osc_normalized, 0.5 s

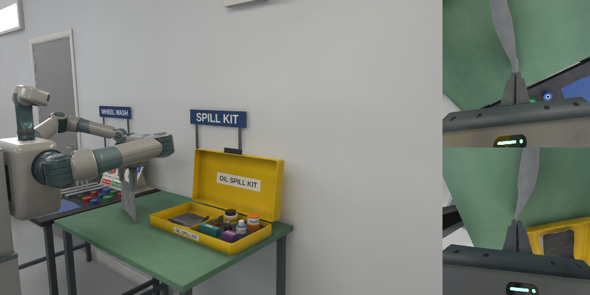R 564 30 183, -1 1 -100, 94 -34 -1, 2. L 648 268 184, -1 1 -100, -94 34 1, 2. Base. Camera -503 -1559 697, 73 66 -16, 67 -74 -1

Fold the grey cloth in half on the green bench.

[-0.383, 0.316, 0.093, 0.047, 0.065, -0.461, 0.99, -0.001, 0.065, 0.089, 0.045, 0.059, -0.452, 0.98, 0.000, 0.000, 0.000]
